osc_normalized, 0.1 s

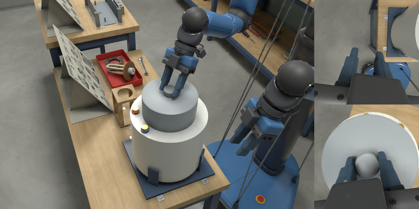R 538 -63 1065, 46 16 -88, 33 -94 0, 40. L 517 227 1083, 36 -12 -93, -32 -95 0, 30. Base. Camera 955 526 1691, -38 -61 -69, -85 52 1

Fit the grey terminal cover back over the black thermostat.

[0.000, 0.000, -0.007, 0.004, 0.000, 0.006, 0.35, 0.000, 0.000, 0.000, 0.000, 0.000, 0.000, 0.37, 0.000, 0.000, 0.000]
